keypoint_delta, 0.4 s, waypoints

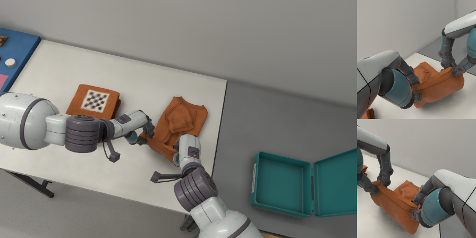R 58 833 321, -19 96 22, 28 -17 95, 0, tips 22 51 152, 30 72 154, 6 67 153. L -54 830 371, 30 96 -2, -58 16 -80, 0, tips 22 -50 152, 30 -70 154, 6 -70 154. Base. Camera 986, 6 88 47, 100 -7 0

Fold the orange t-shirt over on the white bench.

R489526476501500505501499505t501507498i500492497m499498499 L487528474502500505507497512t500491497i500507497m500503499 B500500500
